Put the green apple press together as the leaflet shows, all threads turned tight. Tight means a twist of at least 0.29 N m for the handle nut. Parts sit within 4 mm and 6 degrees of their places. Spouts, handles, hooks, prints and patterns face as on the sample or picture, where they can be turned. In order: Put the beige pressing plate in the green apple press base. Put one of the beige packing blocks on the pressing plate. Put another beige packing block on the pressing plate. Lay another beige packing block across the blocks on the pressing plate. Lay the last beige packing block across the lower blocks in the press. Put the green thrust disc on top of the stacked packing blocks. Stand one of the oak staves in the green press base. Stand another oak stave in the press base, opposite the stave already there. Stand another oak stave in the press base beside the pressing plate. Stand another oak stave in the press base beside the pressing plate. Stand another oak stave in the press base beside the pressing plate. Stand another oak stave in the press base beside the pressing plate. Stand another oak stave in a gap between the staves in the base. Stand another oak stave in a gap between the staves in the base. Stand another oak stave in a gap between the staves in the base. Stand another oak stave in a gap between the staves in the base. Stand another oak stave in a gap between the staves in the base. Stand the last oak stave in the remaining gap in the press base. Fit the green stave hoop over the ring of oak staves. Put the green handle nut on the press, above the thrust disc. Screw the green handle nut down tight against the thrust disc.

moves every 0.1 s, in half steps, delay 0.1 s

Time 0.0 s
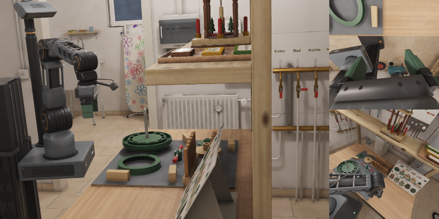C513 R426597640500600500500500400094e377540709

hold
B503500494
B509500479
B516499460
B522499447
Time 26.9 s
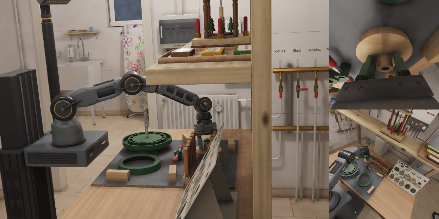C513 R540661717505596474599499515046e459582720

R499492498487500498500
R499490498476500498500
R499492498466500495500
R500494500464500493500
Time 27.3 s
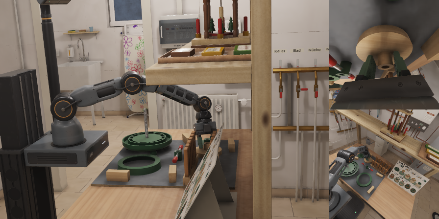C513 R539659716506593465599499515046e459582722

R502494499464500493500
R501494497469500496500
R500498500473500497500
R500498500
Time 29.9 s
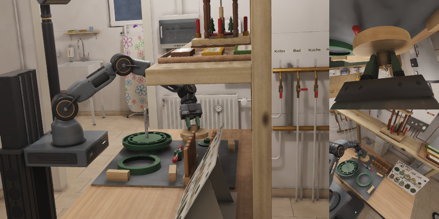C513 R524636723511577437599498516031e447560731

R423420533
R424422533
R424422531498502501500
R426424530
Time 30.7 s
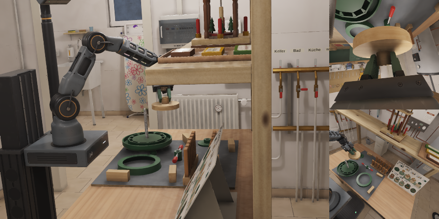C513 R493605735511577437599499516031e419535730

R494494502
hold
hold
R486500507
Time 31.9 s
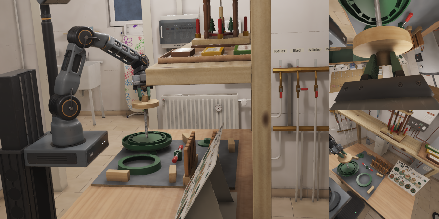C513 R470605744510577437599499516031e406529729

R498520501
R500518500
R500520500
R500526500
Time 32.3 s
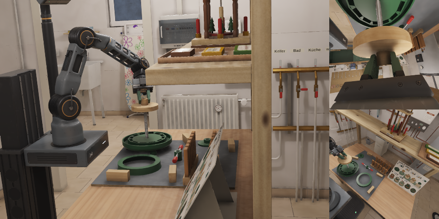C513 R470610744510577437599500515031e407530730

R500532500
R500538500
R500546500
R500554500
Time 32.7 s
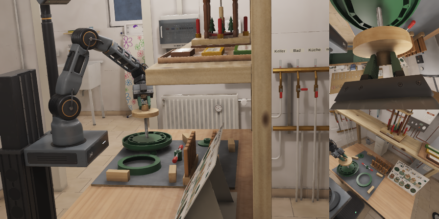C513 R470617744510577437599500515031e410532732

R497562499
R498566501
R498566501
R500564500
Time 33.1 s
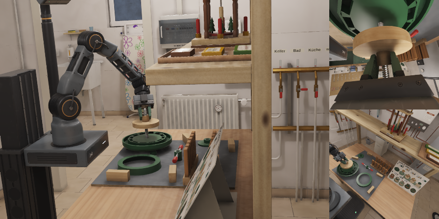C513 R469631744510577437599500515031e415535736

R500558500
R497544499
R497530499
R500522500
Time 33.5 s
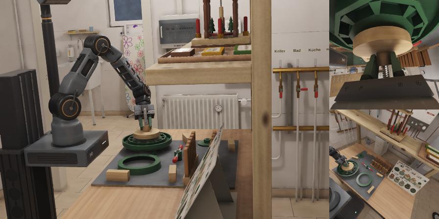C513 R469642744510577437599499515031e421540740

R500518500
hold
hold
R498506501501500502517
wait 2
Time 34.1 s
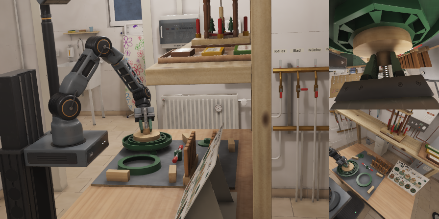C513 R469645744511577437599499515031e422542742

hold
hold
R502500499500500500500
R503498501
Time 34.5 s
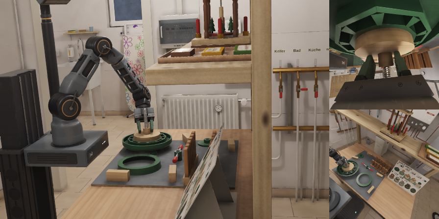C513 R469645744510577437599500515048e423542742

R499486509
R496472518
R495454529
R495442535500502500503
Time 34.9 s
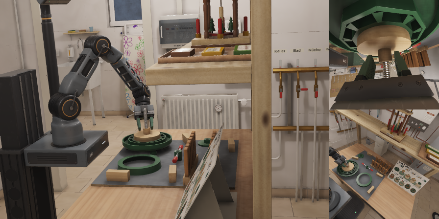C513 R469641747510577437599499515048e421541742

R498422530
R501406516503504501500
R507402485503506501500
R514408455
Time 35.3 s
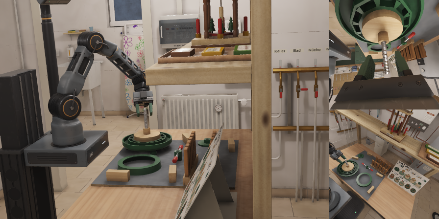C513 R469624752509578438599499513051e415536739

R519416432500504500500
R521430421500504500500
R527458408503506501500
R531488400
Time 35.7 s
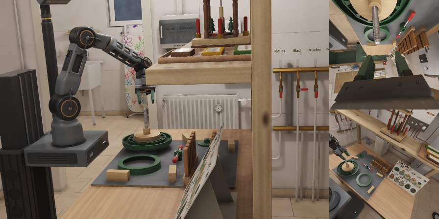C513 R473607737507579439599500510051e408530728

R531520400500504500500
R529542405500506500500
R529554407502506499500
R529558407502504499500
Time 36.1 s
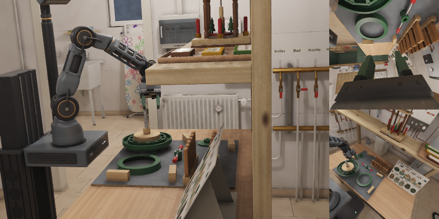C513 R479612717503580440600500506051e409529722

R527560408502504499500
R528560410500504500500
R528560410500504500500
R528560410502504499500
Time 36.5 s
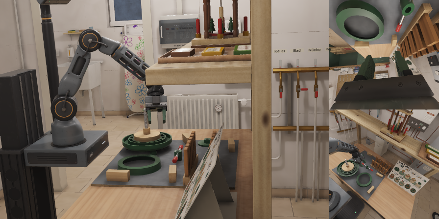C513 R486624697501580440600500503051e418532717

R530560409502504499500
R530560409502504499500
R528562410502504499500
R529560412502504499500
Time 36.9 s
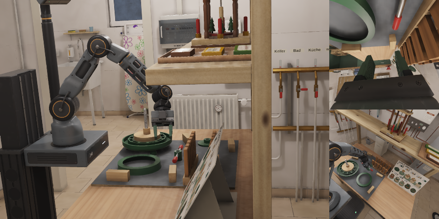C513 R492637678499581442600501499051e429539710

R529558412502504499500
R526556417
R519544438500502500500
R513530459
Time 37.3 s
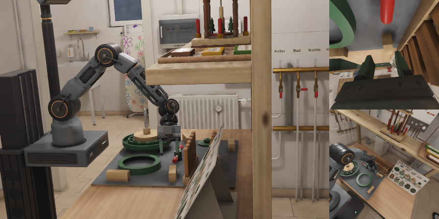C513 R498648660497582443600501496051e439548701

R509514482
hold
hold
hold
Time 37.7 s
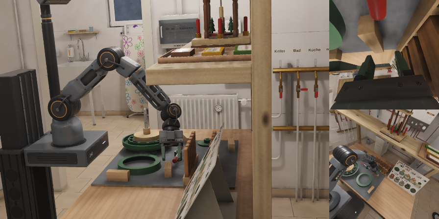C513 R499651656497582442600501496051e441552698

R499502498510500499500
R497504497523500498500
R495504493531502498500
R495504493535500498500
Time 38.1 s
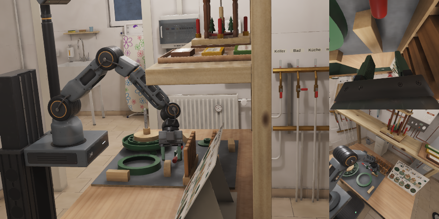C513 R499651656498587451600501496051e440551696

R495502493539500497500
R495502493539500497500
R494502494539500497500
R494502496539500497500
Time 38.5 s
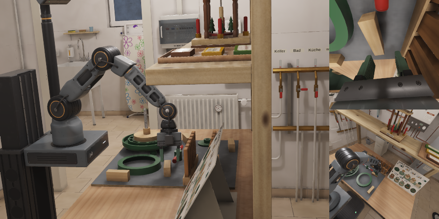C513 R498652654499597477600500496051e438550690

R494502496539500497500
R496500495540500499500
R494500494540500499500
R494500494539500497500
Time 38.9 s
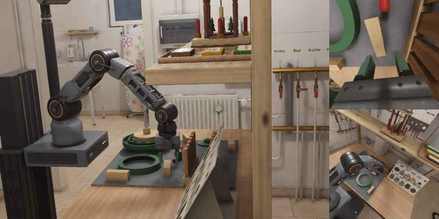C513 R497652653500600506600500496051e436552683

R494500494539500497500
R496500495539500497500
R496500495534500499500
R496498495525500500500
